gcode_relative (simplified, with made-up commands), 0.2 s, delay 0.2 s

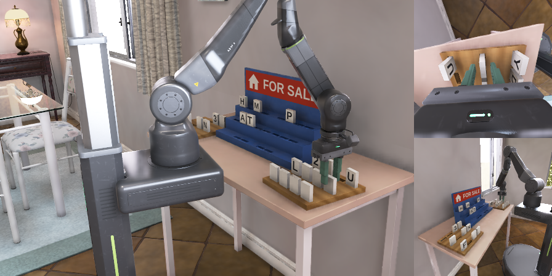R 482 -173 841, 0 0 -100, -99 -15 0, 34. Base. Camera -203 -1191 1391, 28 90 -33, 95 -31 -5

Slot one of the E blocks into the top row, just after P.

G91 G1 X0.0 Y0.0 Z0.0 A0.0 B0.0 C0.0 S0.0
